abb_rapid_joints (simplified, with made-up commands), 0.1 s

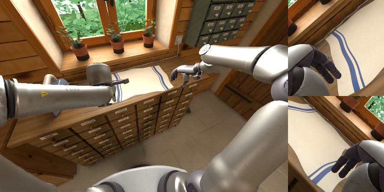R joints 3 14 96 14 34 -50, 529 -293 1015, 12 8 -99, 85 51 14, 58, tips 16 14 137, 26 89 138, 6 89 138, -15 90 134. L joints -34 14 126 -69 45 94, 465 109 1017, 0 0 -100, -98 -22 0, 49, tips 16 -19 137, 25 -84 138, 5 -85 137, -15 -86 134. Camera 48 -10 1443, 67 -9 -74, -13 -99 0
T_ROB_R: MoveAbsJ [3.1,13.7,96.0,14.3,33.8,-50.5], v10, fine, tool0;
T_ROB_R: g_MoveTo 58.5;
T_ROB_R: Set_thumb [16.2,14.1,137.1];
T_ROB_R: Set_index [25.9,89.0,137.5];
T_ROB_R: Set_middle [5.5,89.1,137.6];
T_ROB_R: Set_ring [-15.3,89.8,134.0];
T_ROB_L: MoveAbsJ [-34.1,13.8,125.8,-68.9,44.9,93.5], v10, fine, tool0;
T_ROB_L: g_MoveTo 49.4;
T_ROB_L: Set_thumb [16.4,-18.7,136.6];
T_ROB_L: Set_index [25.5,-84.2,138.0];
T_ROB_L: Set_middle [5.5,-85.0,137.4];
T_ROB_L: Set_ring [-14.9,-85.5,134.0];

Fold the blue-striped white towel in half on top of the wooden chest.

T_ROB_R: MoveAbsJ [5.0,15.6,97.2,23.5,29.2,-60.5], v400, fine, tool0;
T_ROB_R: g_MoveTo 59.2;
T_ROB_R: Set_thumb [16.2,14.0,137.4];
T_ROB_R: Set_index [25.7,89.2,137.5];
T_ROB_R: Set_middle [5.5,89.3,137.6];
T_ROB_R: Set_ring [-15.5,90.0,134.0];
T_ROB_L: MoveAbsJ [-31.3,16.1,124.9,-71.8,42.7,94.5], v150, fine, tool0;
T_ROB_L: g_MoveTo 50.1;
T_ROB_L: Set_thumb [16.9,-17.7,136.5];
T_ROB_L: Set_index [25.0,-84.5,138.0];
T_ROB_L: Set_middle [5.5,-85.2,137.4];
T_ROB_L: Set_ring [-15.1,-85.3,133.9];
